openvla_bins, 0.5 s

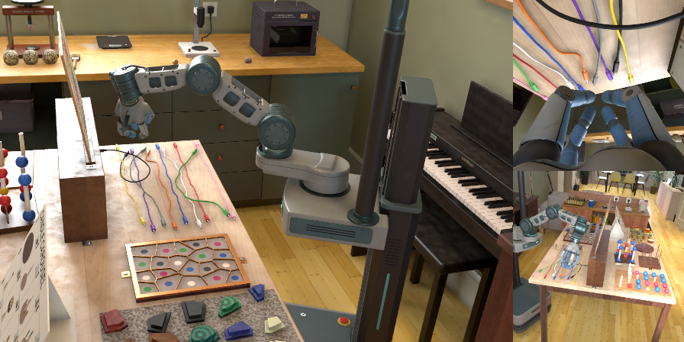R -395 -136 2046, 0 54 84, -61 -67 43, 23, tips 0 -21 158, 21 0 158, 0 21 158, -21 0 158. Base. Camera 925, 7 -89 -45

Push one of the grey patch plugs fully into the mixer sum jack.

131 128 130 126 142 136 37 128 128 128 128 128 128 128 128 128 128 128 128 128 128 128
